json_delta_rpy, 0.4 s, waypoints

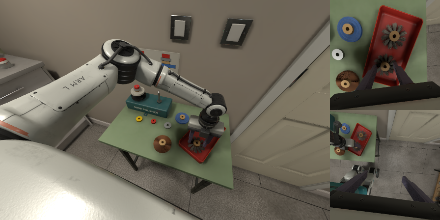R 320 -312 373, 0 0 -100, 0 -100 0, 128. L 436 -24 36, 0 0 -100, 7 -100 0, 61. Base. Head 22 48. Camera 143 30 546, 62 25 -74, 38 -93 0

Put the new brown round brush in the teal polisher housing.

{"right": {"position": {"x": -0.1, "y": 0.0, "z": 0.0}}, "left": {"position": {"x": -14.9, "y": 40.0, "z": 36.3}}, "base": {"forward": -0.2, "left": 0.0, "turn_left": 0.0}}
